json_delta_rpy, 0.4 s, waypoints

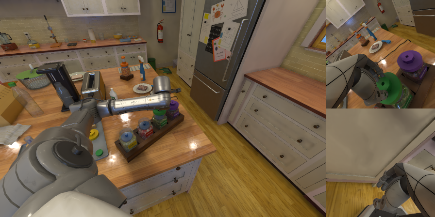R -19 -318 472, 0 0 -100, -93 -37 0, 30, tips 15 28 134, 25 74 135, 6 74 135, -11 74 131. L 597 414 1111, -1 0 -100, -59 -81 0, 30, tips 15 -27 134, 27 -74 135, 7 -72 135, -11 -46 60. Base. Head 35 40. Camera 124 50 1600, 63 44 -65, 57 -82 0

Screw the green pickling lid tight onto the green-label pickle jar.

{"right": {"position": {"x": -0.2, "y": 0.0, "z": 0.0}, "rotation": {"roll": 0.0, "pitch": -0.1, "yaw": 0.0}, "thumb": {"thumb_x": -0.2, "thumb_y": -0.2, "thumb_z": 0.0}, "index": {"index_x": 0.2, "index_y": 0.0, "index_z": -0.4}}, "left": {"position": {"x": -1.4, "y": -0.6, "z": -22.7}, "rotation": {"roll": -0.2, "pitch": -0.2, "yaw": -0.1}, "grip": 0.14, "thumb": {"thumb_x": 5.0, "thumb_y": -39.0, "thumb_z": -16.0}, "index": {"index_x": -3.8, "index_y": 22.8, "index_z": -7.9}, "middle": {"middle_x": -1.1, "middle_y": 18.2, "middle_z": -7.4}, "ring": {"ring_x": 0.0, "ring_y": 0.9, "ring_z": 0.6}}}
